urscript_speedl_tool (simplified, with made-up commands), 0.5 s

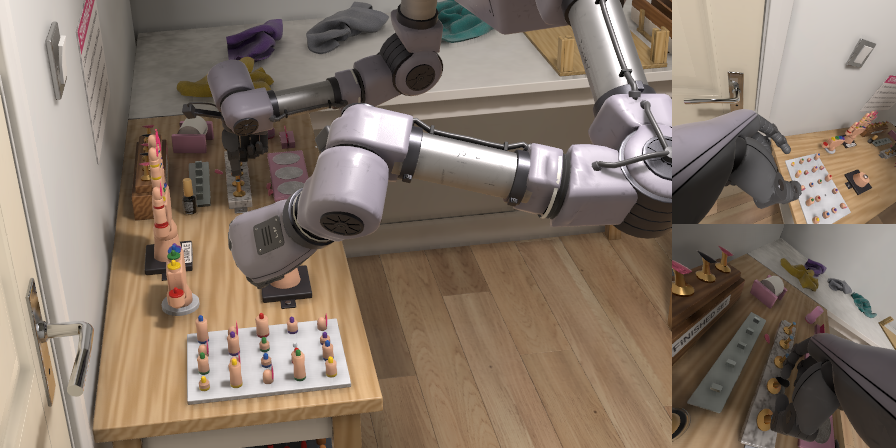R -225 905 1906, -2 99 -12, 7 12 99, 11, tips 15 28 108, 22 64 109, 5 44 74, -11 40 66, -27 38 59. L -102 640 1141, 8 69 72, 99 -16 4, 24, tips 15 -20 125, 23 -73 125, 5 -43 74, -11 -40 66, -27 -38 59. Base. Camera 949, -2 47 88, 100 5 0

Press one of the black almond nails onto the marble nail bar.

right: speedl(in_tool([-0.037, 0.018, -0.069, 0.16, -0.11, -0.53]), a=5)
right: rq_move(176)
right: set_thumb([-0.002, -0.021, 0.000])
right: set_index([0.000, 0.012, -0.010])
right: set_middle([0.000, 0.000, 0.000])
right: set_ring([0.000, 0.000, 0.000])
right: set_little([0.000, 0.000, 0.000])
left: speedl(in_tool([0.000, 0.000, 0.000, 0.00, 0.00, 0.00]), a=5)
left: rq_move(193)
left: set_thumb([0.000, 0.000, 0.000])
left: set_index([0.000, 0.000, 0.000])
left: set_middle([0.000, 0.000, 0.000])
left: set_ring([0.000, 0.000, 0.000])
left: set_little([0.000, 0.000, 0.000])
set_base([0.000, 0.000, 0.000])
